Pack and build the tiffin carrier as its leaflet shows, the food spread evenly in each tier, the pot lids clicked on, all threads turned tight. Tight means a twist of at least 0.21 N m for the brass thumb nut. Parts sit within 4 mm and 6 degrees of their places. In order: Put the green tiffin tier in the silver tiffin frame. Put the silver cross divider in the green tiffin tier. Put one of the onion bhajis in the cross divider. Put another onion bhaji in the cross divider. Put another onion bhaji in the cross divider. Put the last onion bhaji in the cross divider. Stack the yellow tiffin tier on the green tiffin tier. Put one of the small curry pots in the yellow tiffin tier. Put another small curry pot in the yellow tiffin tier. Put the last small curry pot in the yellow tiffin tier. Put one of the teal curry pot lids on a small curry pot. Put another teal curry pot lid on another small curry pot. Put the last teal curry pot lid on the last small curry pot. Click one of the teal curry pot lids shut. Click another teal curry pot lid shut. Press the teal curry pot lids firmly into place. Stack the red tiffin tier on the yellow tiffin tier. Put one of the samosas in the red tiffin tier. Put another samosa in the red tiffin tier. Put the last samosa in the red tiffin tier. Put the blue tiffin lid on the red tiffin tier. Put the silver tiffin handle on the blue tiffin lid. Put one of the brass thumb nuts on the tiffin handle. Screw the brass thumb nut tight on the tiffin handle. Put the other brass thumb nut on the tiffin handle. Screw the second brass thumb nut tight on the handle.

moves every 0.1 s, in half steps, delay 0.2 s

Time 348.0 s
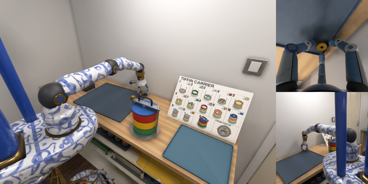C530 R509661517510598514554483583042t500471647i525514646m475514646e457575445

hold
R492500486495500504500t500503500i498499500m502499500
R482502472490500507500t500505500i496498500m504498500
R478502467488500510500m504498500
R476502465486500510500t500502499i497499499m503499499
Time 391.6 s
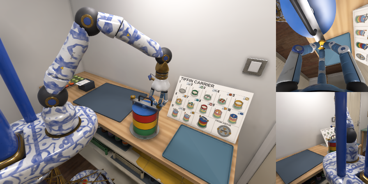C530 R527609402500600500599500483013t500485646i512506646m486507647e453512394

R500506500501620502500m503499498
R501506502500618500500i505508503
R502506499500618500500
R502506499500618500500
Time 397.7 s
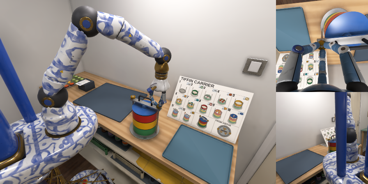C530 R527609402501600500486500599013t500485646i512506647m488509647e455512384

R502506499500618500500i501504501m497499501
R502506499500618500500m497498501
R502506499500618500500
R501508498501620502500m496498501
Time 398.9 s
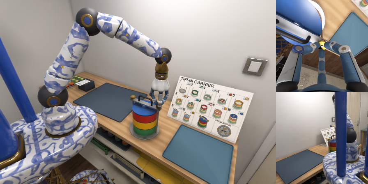C530 R527610402500600500570500429013t500485646i513507646m487506646e453513398

R500506500500618500500
R500506500501618502500m497502502
R500506500501618502500i501504502
R499506498500618500500m497502502
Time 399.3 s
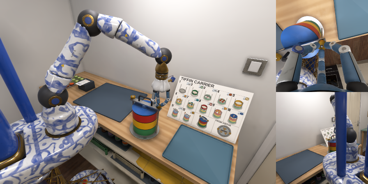C530 R527610402500600500494500400013t500485646i513508646m487506646e452515403

R499506498500618500500
R500506500500620500500m497503502
R500506500500612500500
R500506500500572500500
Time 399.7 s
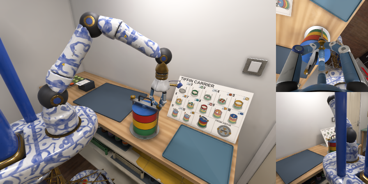C530 R527610402500600501422500437013t500485646i512507646m487506647e451517409

R500506500500530500500
hold
hold
R500496500
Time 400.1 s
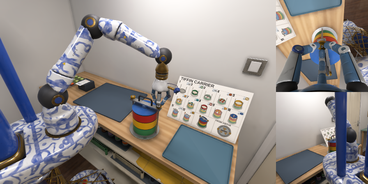C530 R527610402500600500403500474014t500485646i512507647m487508647e451518412

R498494501500494500500
R500494500500454500500i501501500m499501500
R500498500500412500500i500498499m502499499
R500498500499390498500i499497499
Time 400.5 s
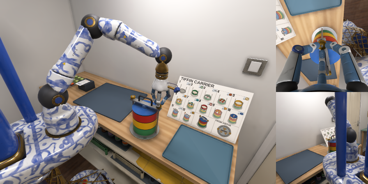C530 R527609402500600500405500470017t500485646i513511648m484509648e450518411

R500500500499386498500m502499499
R500498500500386500500
R500500500500386500500
R500500500500386500500
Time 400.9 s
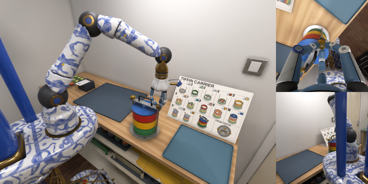C530 R527609402500600500464500407014t500485646i513508647m487508647e451515405

R498500501499384498500
R500500500499386498500
R500500500500386500500
R500500500500386500500
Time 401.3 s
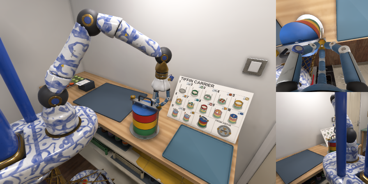C530 R527609402501600500544500410014t500485646i513508647m487508647e452513399

R500500500500384500500
R498500501500386500500
R500500500500384500500
R500500500500384500500
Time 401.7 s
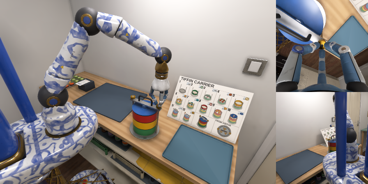C530 R527609402500600500596500473014t500485646i513508647m487508647e452512394

R500500500500386500500
R498500501500386500500
R500500500500386500500
R500500500498384501500
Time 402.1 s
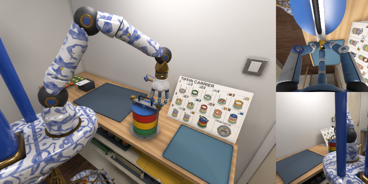C530 R527609402500600501590500544014t500485646i513508647m487508647e453512390

R500500500498384501500
R500500500500384500500
R500500500500386500500
R500500500500386500500
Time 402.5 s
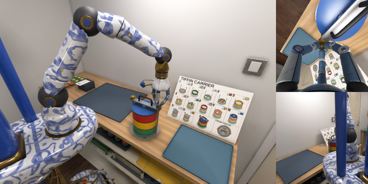C530 R527609402500600500517500599014t500485646i513508647m487508647e455512385

R498500501500386500500
R498500501500384500500
R500500500500386500500
R500500500500386500500
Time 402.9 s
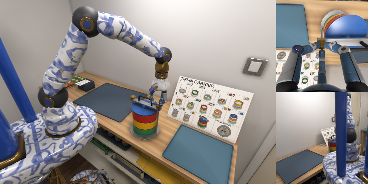C530 R527609402500600500438500579014t500485646i513508647m487508647e456512381

R500502500500392500500
R498506499500430500500
R500510500
R500510500
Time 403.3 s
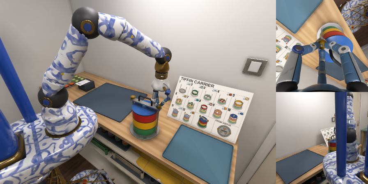C530 R527609402500600500402500520014t500485646i512508647m487508647e457513377

hold
Ri501499501
Rt500501501i502499501m501499500
R501508502502508499500
R501508502502546499500
R502506501500590500500
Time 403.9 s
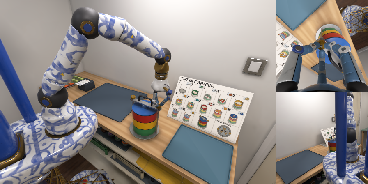C530 R527609402500600500402500518014t500485646i512508646m487508647e457513377

R502506499500612500500
R502508499500620500500t500501499
R499506498502618499500
R499506498500618500500i502501502
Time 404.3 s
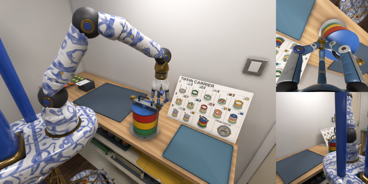C530 R527610402500600500430500572014t500485647i512507646m487508647e456512381

R499506498500618500500t500502499m501499499
R500508500500620500500
R499508498500618500500i503502502m502497498
R499506498501618502500
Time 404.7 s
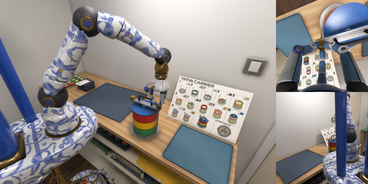C530 R527610402500600500507500600014t500485647i512506646m486509647e455512385

R501506498501618502500i504502502m503496498
R499506498500618500500i504502503m503495498
R499506498500618500500i504503503m503494498
R500506500500618500500t500499500
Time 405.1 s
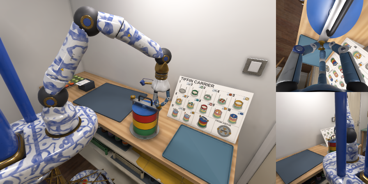C530 R527610402500600501579500562014t500486646i512506646m486510647e454512390

R500508500499618502500m504494498
R498508501499620502500
R498506501500620500500i504504502
R498506499500618500500m505495497
